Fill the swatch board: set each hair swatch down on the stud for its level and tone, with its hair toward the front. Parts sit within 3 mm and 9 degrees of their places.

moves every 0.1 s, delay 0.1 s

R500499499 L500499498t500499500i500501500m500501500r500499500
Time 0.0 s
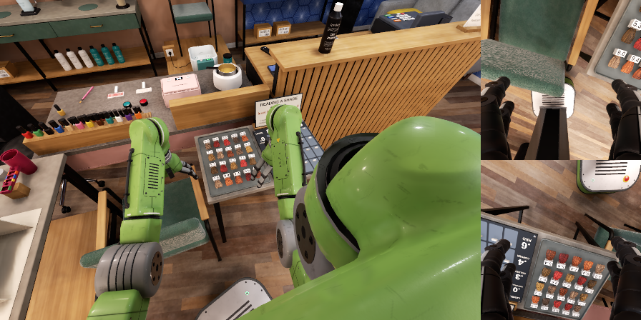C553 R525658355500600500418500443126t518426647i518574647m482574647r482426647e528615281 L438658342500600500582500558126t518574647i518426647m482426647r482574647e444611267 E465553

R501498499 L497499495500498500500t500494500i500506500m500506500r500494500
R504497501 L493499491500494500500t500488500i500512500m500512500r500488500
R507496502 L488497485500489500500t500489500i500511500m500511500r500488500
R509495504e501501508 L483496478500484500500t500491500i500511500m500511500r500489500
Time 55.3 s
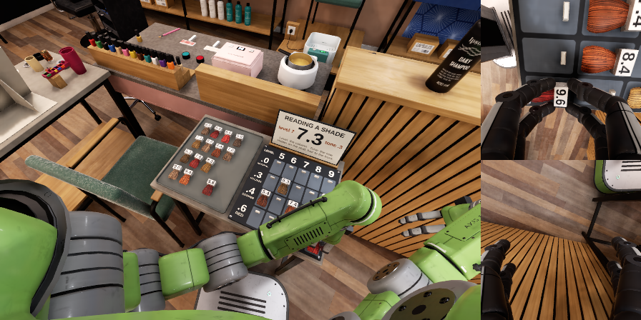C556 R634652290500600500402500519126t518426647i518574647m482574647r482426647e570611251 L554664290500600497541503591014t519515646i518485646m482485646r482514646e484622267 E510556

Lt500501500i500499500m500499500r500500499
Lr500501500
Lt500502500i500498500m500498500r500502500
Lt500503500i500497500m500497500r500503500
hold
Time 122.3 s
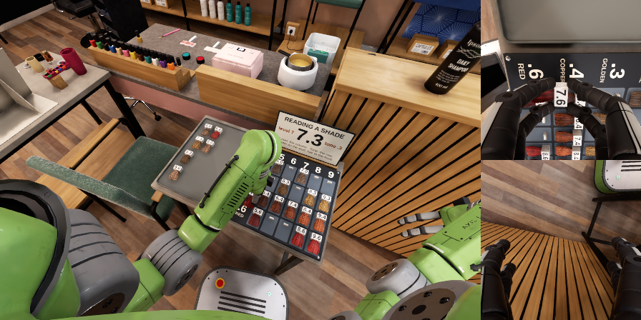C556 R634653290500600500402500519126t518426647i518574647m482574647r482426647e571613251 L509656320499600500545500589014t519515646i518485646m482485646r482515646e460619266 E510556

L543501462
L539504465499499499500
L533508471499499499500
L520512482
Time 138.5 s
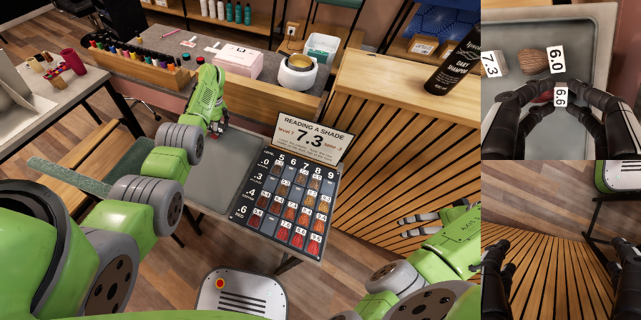C556 R634654289500600500402500519126t518426647i518574647m482574647r482426647e571614250 L472667403500600500549500587014t519515646i518485646m482485646r482515646e460597327 E510556

L507475483
L514478469
L520488457
L524496450
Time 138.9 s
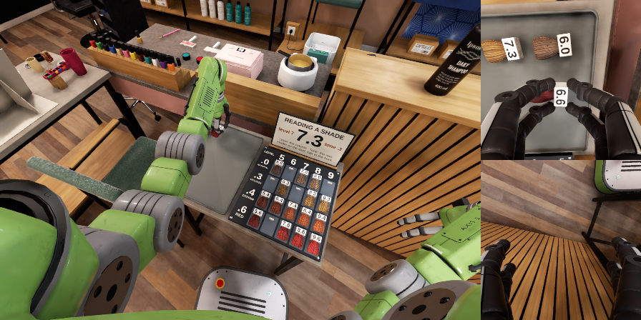C556 R634654289500600500402500518126t518426647i518574647m482574647r482426647e571614250 L475658396501600501549499587014t519515646i518485646m482485646r482515646e461600320 E510556

L525499449499499501500
L525501449
L525501449498499500500
L525501449498499500500
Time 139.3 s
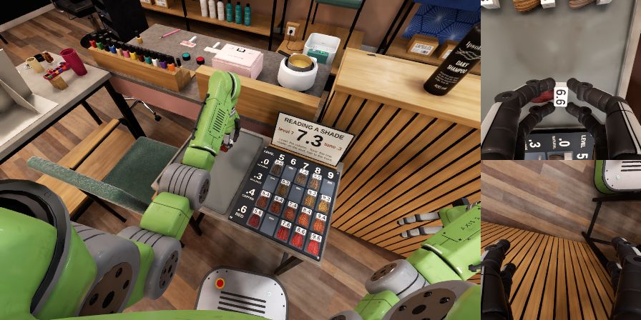C556 R634654289500600500402500519126t518426647i518574647m482574647r482426647e571614251 L484657379500600502548499588014t519515646i518485646m482485646r482515646e464610303 E510556

L525500449499499500500
L525500448499499500500
L525500448498499500500
L525501449498498500500
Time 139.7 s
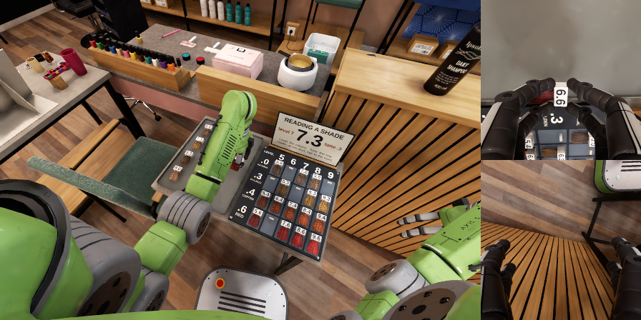C556 R634654289500600500402500518126t518426647i518574647m482574647r482426647e571614251 L496657355500600502547499588014t519515646i518485646m482485646r482515646e464615287 E510556

L525501449
L525501449499499500500
L524501449
L524500449499499500500
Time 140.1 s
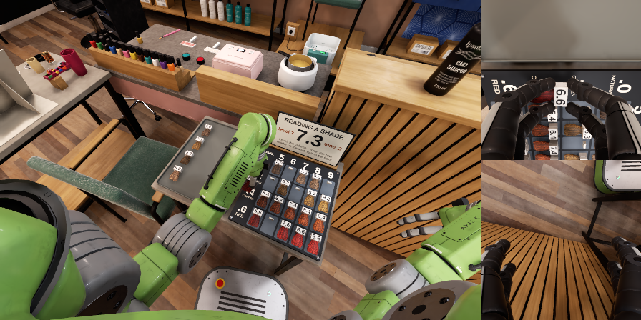C556 R634654290500600500402500518126t518426647i518574647m482574647r482426647e571614251 L507657334500600501545499589014t519515646i518485646m482485646r482515646e463618274 E510556

L525500448
L523503452499499499500
L520508458
L514512470499499500500
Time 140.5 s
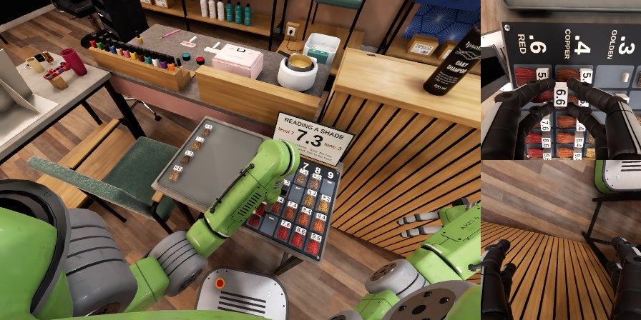C556 R634654290500600500402500519126t518426647i518574647m482574647r482426647e571614251 L517657314500600501544499590014t519515646i518485646m482485646r482515646e462620266 E510556

L507513484
L502511494
hold
L499501498499500499500
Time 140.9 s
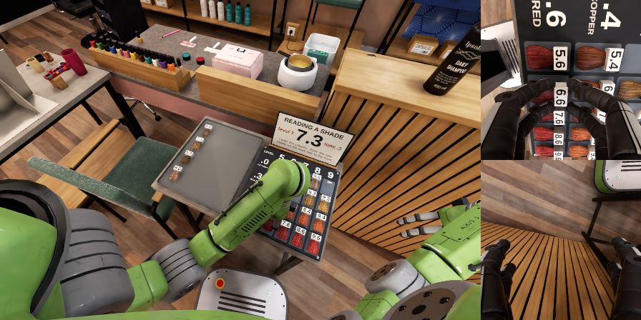C556 R634654290500600500402500519126t518426647i518574647m482574647r482426647e571614251 L521662306499600501543499590014t519515646i518485646m482485646r482515646e462624263 E510556

hold
hold
L499501500
L499503500500499499500
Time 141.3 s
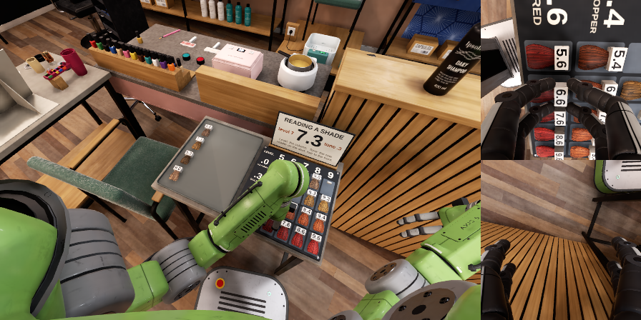C556 R634654290500600500402500518126t518426647i518574647m482574647r482426647e571614251 L521663305500600500543500590014t519515646i518485646m482485646r482515646e461624263 E510556

L499505499e498501499
L499505499500500500500e499499499
L499505499e499499499
L499505499
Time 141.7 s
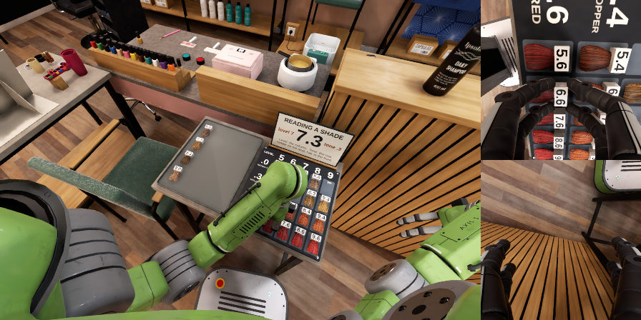C556 R634655290500600500402500519126t518426647i518574647m482574647r482426647e571614251 L521665305501600500542500591014t519515646i518485646m482485646r482515646e461625263 E510556

L499503499
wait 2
Lt500499500i500501500m500501500r500499500
Lt499500500i500500501m500500501r500499500
Lt500501500i500499500m500499500r500501500
Lt500502500i500498500m500498500r500502500
Lt500503500i500497500m500497500r500503500
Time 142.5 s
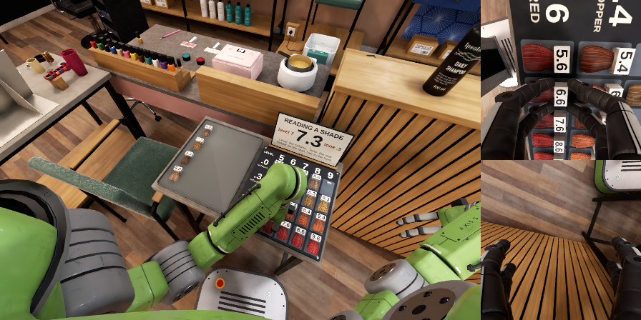C556 R634655290500600500402500519126t518426647i518574647m482574647r482426647e571614251 L521667305501600500542500591016t518516646i518484647m482484647r482515646e461626263 E510556

Lt500502500i500498500m500498500
Li500498500r500502500
Lt500501500m500499500r500502500
L499496500
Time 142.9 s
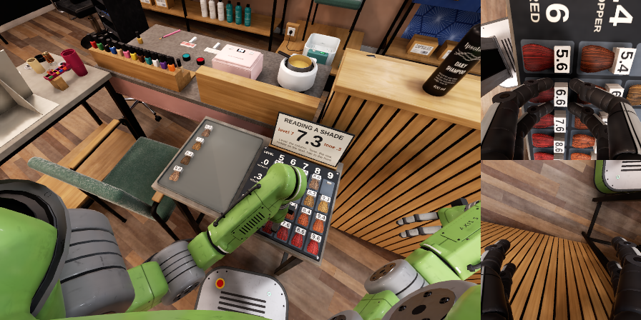C556 R634655290500600500402500519126t518426647i518574647m482574647r482426647e571614251 L521667305501600500542500591020t519518646i518482647m482482646r482518647e461626263 E510556

L499489500i500499500m500499500
L493484504t500501500m500499500
L481482513
L470486522500499500500
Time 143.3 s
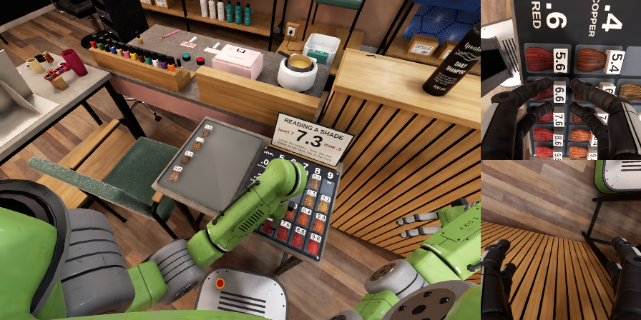C556 R634655290500600500402500519126t518426647i518574647m482574647r482426647e571614251 L519662307501600500542500591023t519519646i518481647m482481647r482519647e460624263 E510556

L461493529
L457498531500498501500
L455499532
L455499531
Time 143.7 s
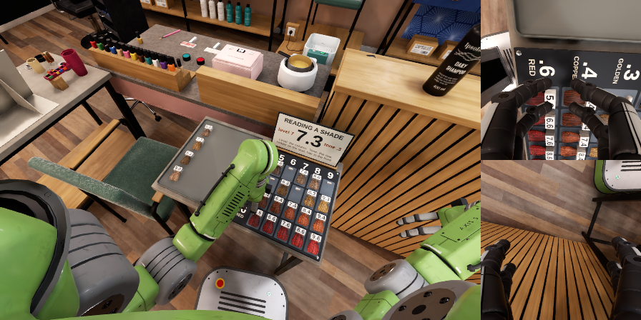C556 R634655290500600500402500519126t518426647i518574647m482574647r482426647e571614251 L504659319501600499540500592023t519519646i518481647m482481647r482519647e457620263 E510556

L453500530501499501500
L453500529501498500500
L452500528
L451500527501498501500
